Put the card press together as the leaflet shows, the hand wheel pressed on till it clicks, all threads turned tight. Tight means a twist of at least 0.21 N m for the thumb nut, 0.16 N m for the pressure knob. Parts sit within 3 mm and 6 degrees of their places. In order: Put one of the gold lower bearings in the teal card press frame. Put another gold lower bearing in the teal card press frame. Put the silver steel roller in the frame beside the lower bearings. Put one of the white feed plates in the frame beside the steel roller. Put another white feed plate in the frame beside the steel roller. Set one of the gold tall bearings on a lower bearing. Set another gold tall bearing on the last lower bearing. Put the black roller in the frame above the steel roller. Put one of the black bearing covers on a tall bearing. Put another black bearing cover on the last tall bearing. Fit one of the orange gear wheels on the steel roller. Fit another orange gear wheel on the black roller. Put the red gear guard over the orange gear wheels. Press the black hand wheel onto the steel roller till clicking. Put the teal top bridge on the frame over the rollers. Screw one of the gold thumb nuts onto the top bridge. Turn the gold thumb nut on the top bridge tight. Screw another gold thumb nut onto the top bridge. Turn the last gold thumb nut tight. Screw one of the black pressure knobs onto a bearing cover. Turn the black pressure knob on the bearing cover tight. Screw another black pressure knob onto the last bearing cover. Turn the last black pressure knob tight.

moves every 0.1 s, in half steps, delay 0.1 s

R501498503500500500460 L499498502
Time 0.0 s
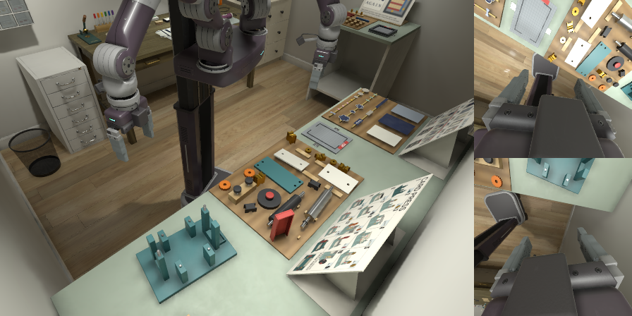C543 R440630390500600500458500409094e464536445 L582631493500600500459500409094e552531539

R523508507500496500460
R559522515500490500460
R584530520500488500500
R593532520500486500500 L503500504
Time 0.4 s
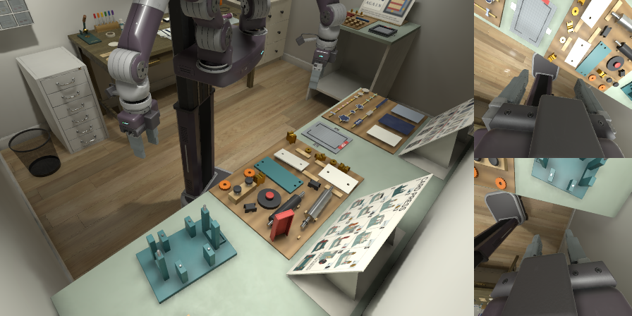C543 R451635392499600500463500407043e469534445 L581631492500600500459500409094e552532539

R593534522500486500500
R592534521500486500500
R590534521499484497500
R592536521499484497500
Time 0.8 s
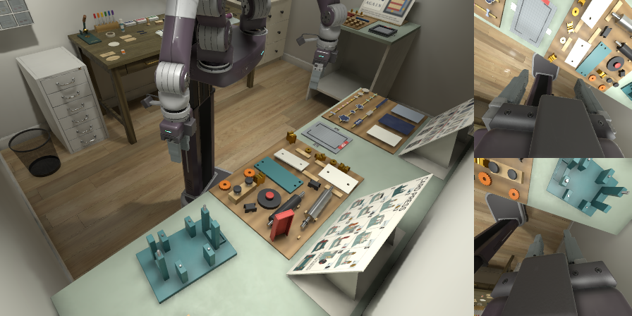C543 R475644397499600500476499403043e479534444 L582632492500600500459500409094e552532539

R593534522501486498500
R593532520501486498500
R593534520499486497500
R592534521499486497500
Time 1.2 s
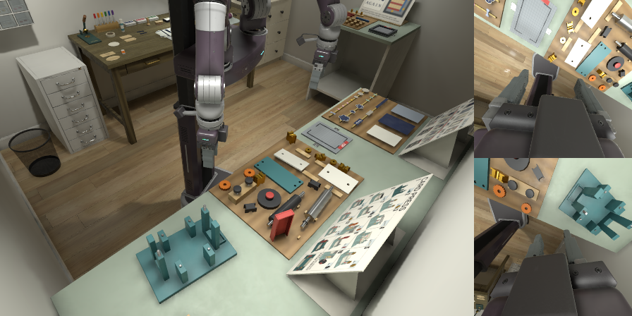C543 R493651400499600500485500401043e490536441 L582632492500600500459500409094e552532539

R590534521500484500500
R592536521500484500500
R593534520499486497500
R593534520499486497500
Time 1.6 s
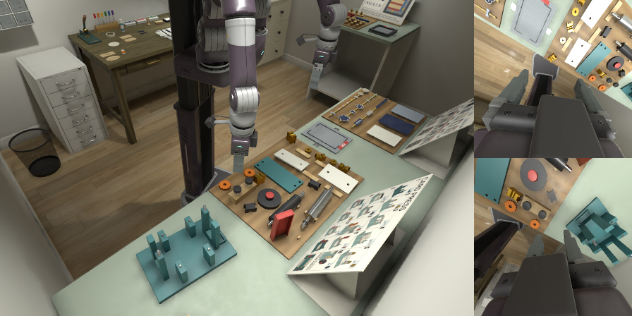C543 R514659404499600500496500400043e504541439 L582632492500600500459500409094e552532539

R593534520501486498500
R591534519499486497500
R584530518499486497500
R570524516499488497500
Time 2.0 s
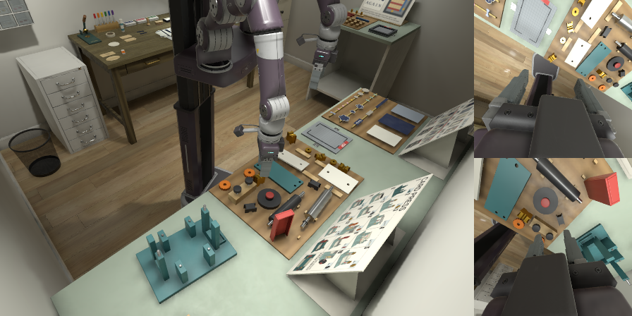C543 R536668409499600500508500400043e517548439 L582632492500600500459500409094e552531539

R546516511
R517504506501498498500
hold
hold
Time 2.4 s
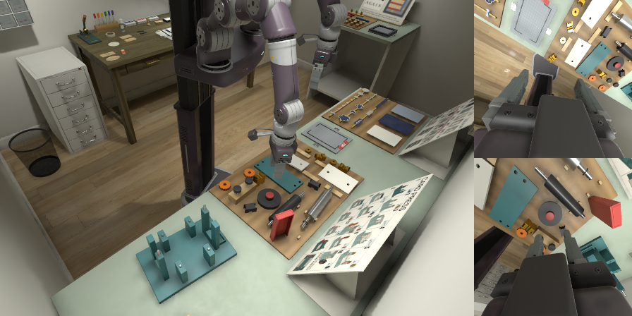C543 R540669410499600500510500401043e521551440 L582632493500600500459500409094e552531539

R500498500
hold
R501496503 L500498504
R498486504e501488498 L498488504e500490500
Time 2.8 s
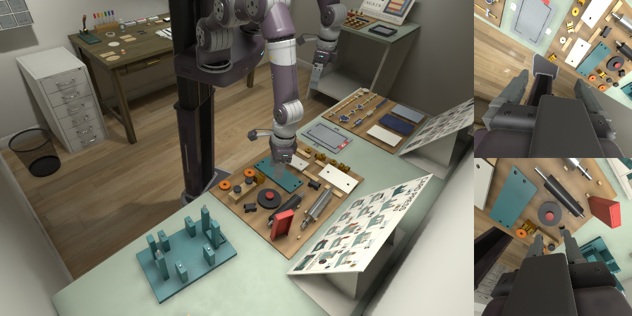C543 R540669409500600500510500401043e521551440 L582631493500600500459500409094e552531539

R498470504e501472498 L498470504e501472498
R498458504e501460498 L498456504e501460498
R498450504e500454500 L498450504e500456500
R498448504e499454502 L498448504e499456502
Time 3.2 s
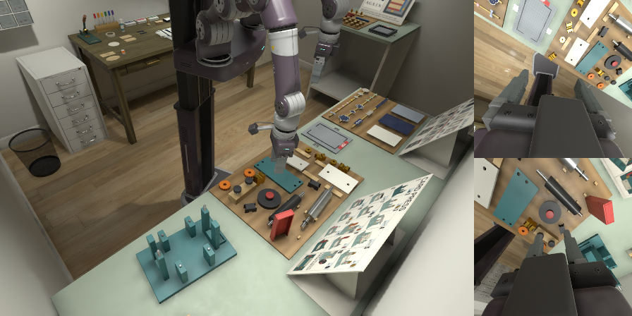C543 R540661410500600500510500401043e521542440 L582623493500600500459500409094e552523540

R499452502e500456500 L499454502e500458500
R499466502e503466495 L499466502e503464495
R499482502 L499482502e503478495
hold
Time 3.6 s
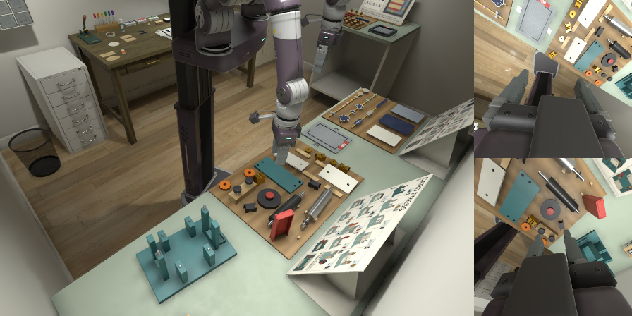C543 R540654409500600500510500401043e521535439 L582616492500600500459500409094e552516539

hold
hold
hold
R515522496498522499500
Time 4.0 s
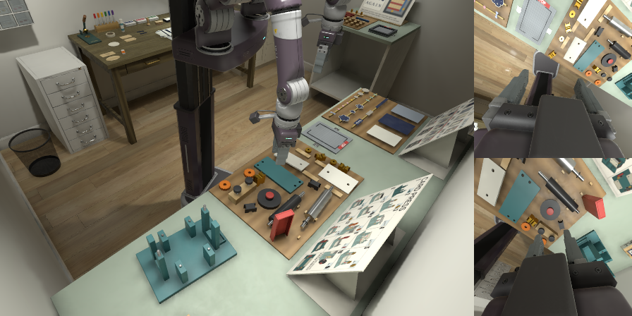C543 R540654409500600500510500401043e521535439 L582616492500600500459500409094e552516539

R532548489498544499500
R538560485500554500500
R541562484500556500500
R541560484498556499500
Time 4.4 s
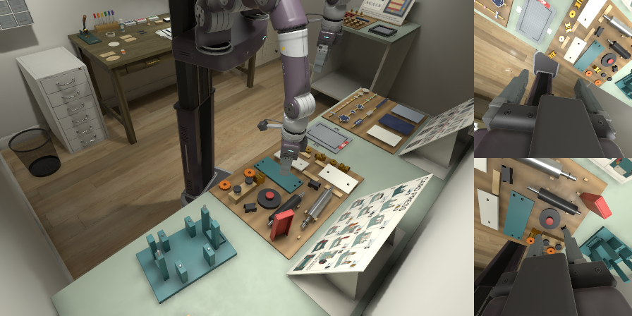C543 R548666406499600501473500404043e527548435 L582616492500600500459500409094e552516539

R540560486498556499500 L497498505
R540560486498556499500
R541560484498558499500
R541560484496558498500
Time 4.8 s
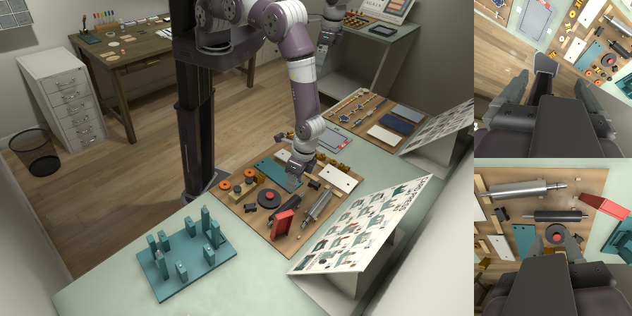C543 R557680402499600500434500425043e533565433 L582616493500600500459500409094e552516539

R538558485497554496500
R533550487499546497500
R527536491498536499500
R514520498498520499500
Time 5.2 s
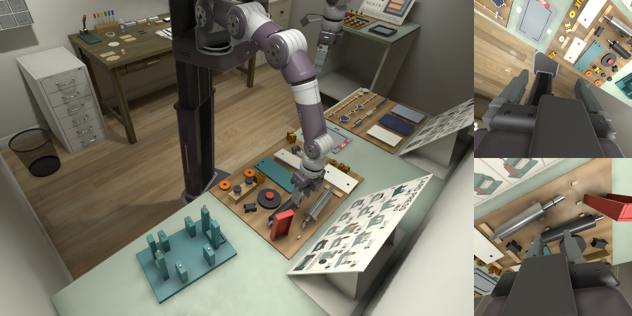C543 R564692398499600500412500452043e536581434 L582616492500600500459500409094e552516539

hold
hold
hold
hold
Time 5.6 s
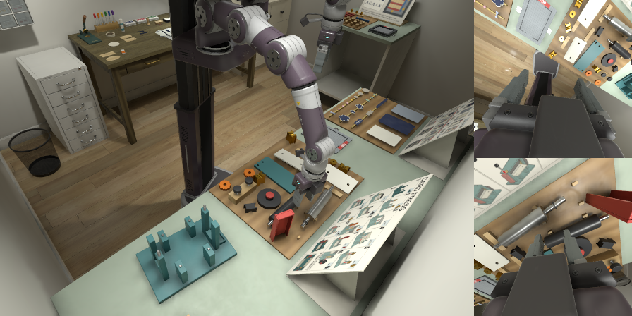C543 R565693398500600500411500454043e536582434 L582616493500600500459500409094e552516539

hold
R499496502
hold
hold
R498496504
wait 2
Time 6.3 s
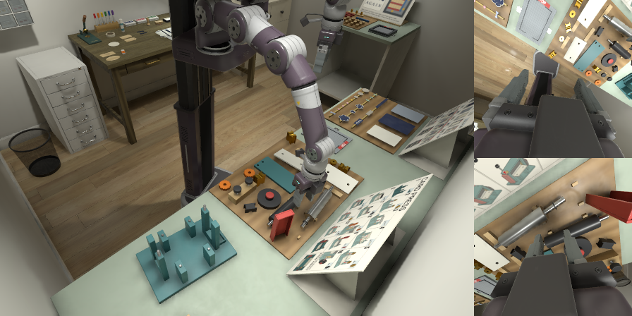C543 R565692398500600500411500454043e536581434 L582616493500600500459500409094e552516539

B499499502
B497496508
B493492516
B490488524
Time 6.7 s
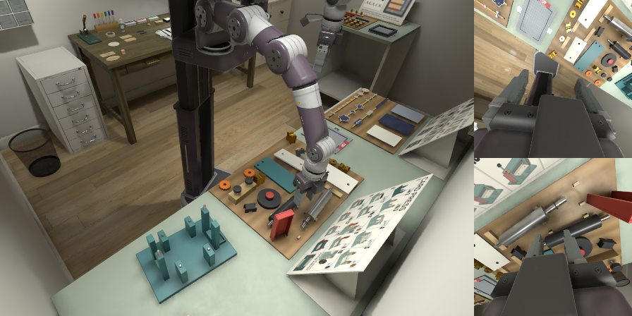C543 R567692399500600500412500452043e537581434 L581616494500600500461500408094e550516540

B486484532
B483480539
B481477546
B479473553
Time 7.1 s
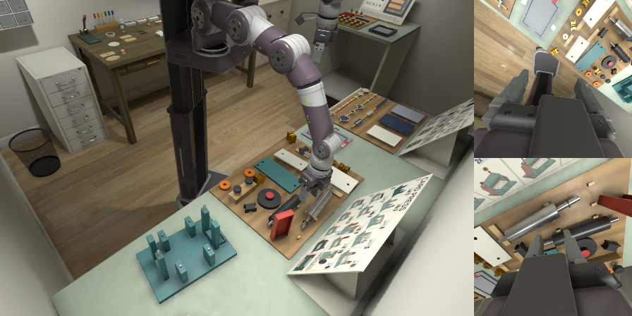C543 R572692403500600500417500444043e539581435 L577616499500600500470500404094e540515542

B476470559
B474467565
B472464570
B471462572
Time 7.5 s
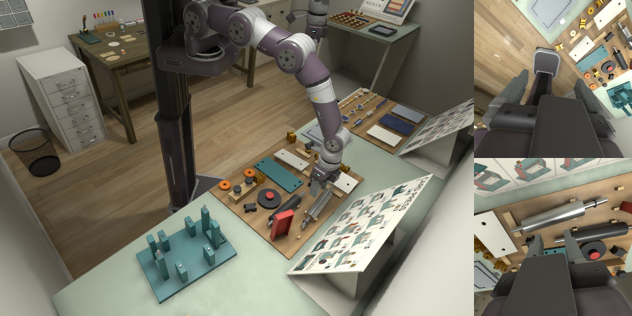C543 R583692414500600500432500427043e544581438 L568616508500600500492500400094e524516542

R499498501 B469460577
B469460578
B468459580
B467458582
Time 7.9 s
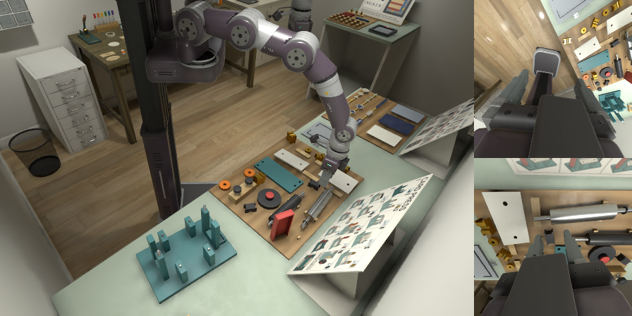C543 R591692426500600500448500414043e549582442 L557616515500600500513500401094e505516538

B468458581
B469460578
B469460577
B471462573
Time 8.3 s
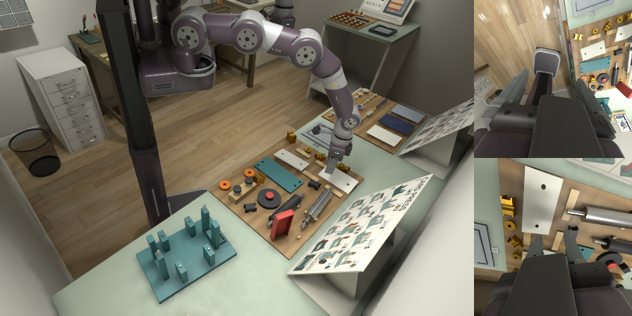C543 R598692444500600500474500403043e553582447 L540616520500600500540500408094e486516530

B472463571
B473466566
B475469561
B477472556
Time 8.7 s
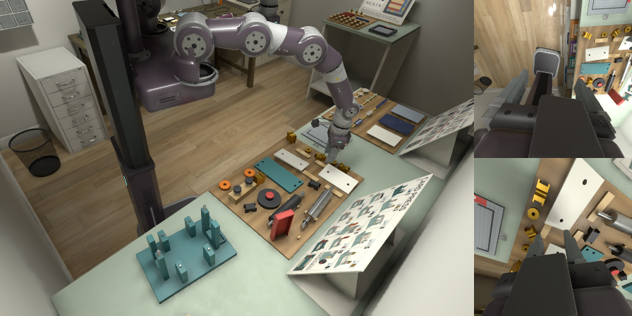C543 R600693457500600500492500400043e555582452 L529616521500600500556500417094e473516519

B480475549
B483479541
B486483534
B489487526
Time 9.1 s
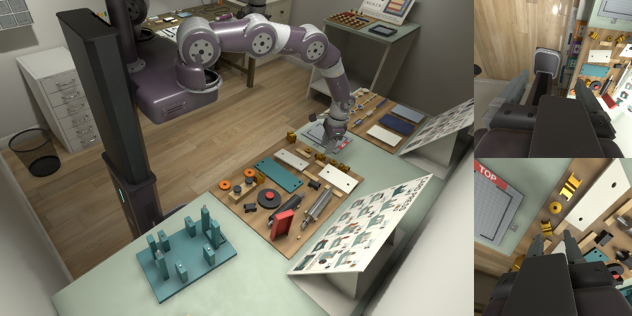C543 R600692468500600500508500400043e556582456 L520616520500600500568500427094e465516511

B492491519
B496495510
hold
hold
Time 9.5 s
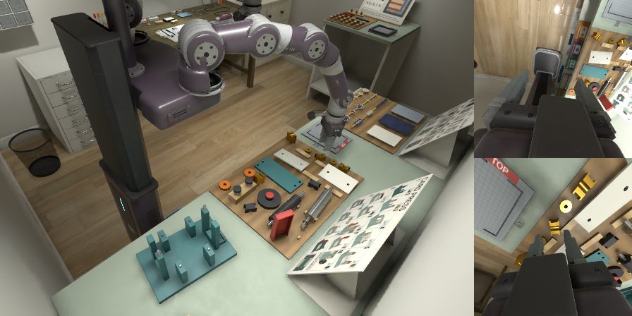C543 R599692471500600500511500401043e556581457 L517616520500600500571500429094e463516509

hold
hold
hold
E499500
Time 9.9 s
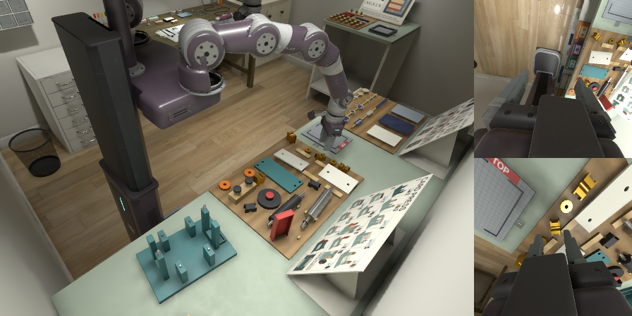C543 R600692471500600500511500401043e556581456 L518616520500600500571500429094e463516509

E484498
E456494
E422489
E396486
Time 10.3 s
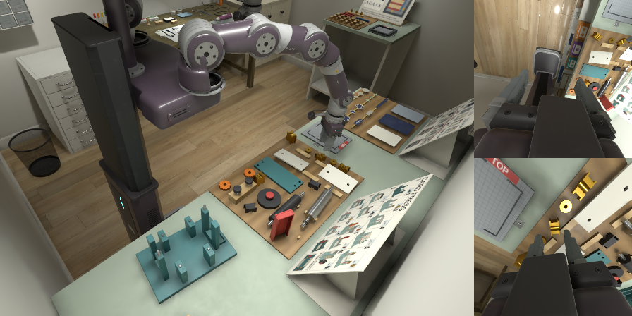C543 R599692471500600500511500401043e556581456 L518616520500600500571500429094e463516509

E385484
E392485
E417489
E451494
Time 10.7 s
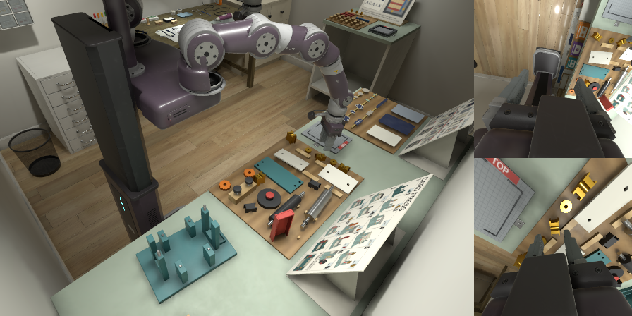C543 R599692471500600500511500401043e556581456 L518616520500600500571500429094e463516509

hold
hold
hold
hold
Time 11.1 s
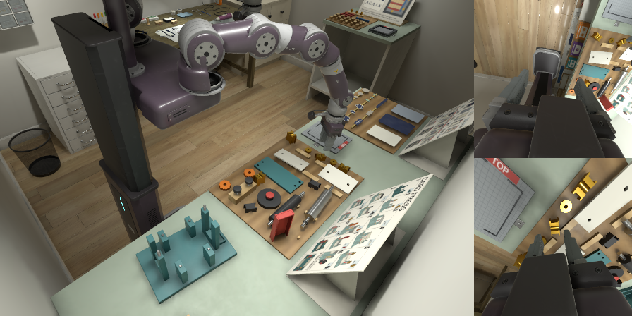C543 R599692471500600500511500401043e556581456 L518616520500600500571500429094e463516509

hold
hold
R497526495500510500500
R497552492500518500500
R498554494500512500500
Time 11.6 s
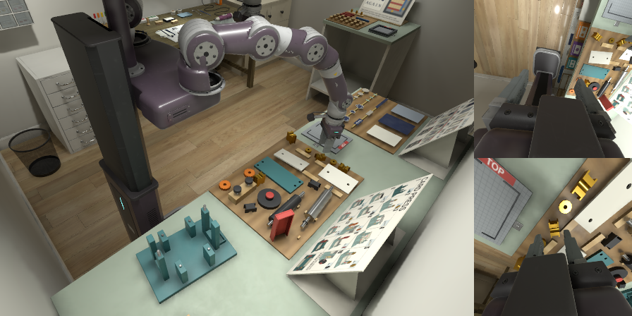C543 R599700470500600500503500400043e556588456 L518616520500600500571500429094e463516509

R498540497
R494530499
R496522501
R498510501
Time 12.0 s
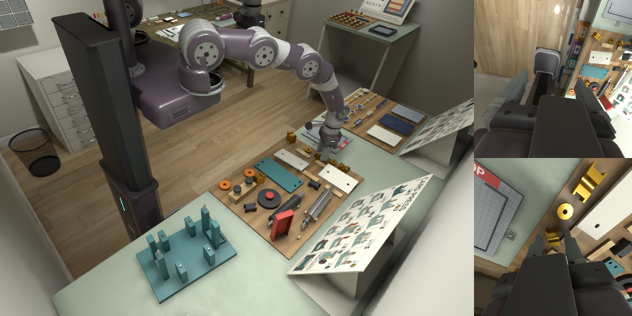C543 R599706469500600500503500400043e554597455 L518616520500600500571500429094e463516509

hold
R497498500
R494498499500502500460
R496496501500502500460
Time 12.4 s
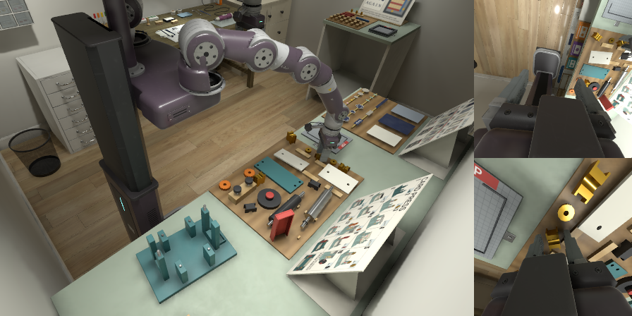C543 R599707469500600500502500400025e554598455 L518616520500600500571500429094e463516509

R497496500500500500475
hold
hold
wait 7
R485462489500504497500
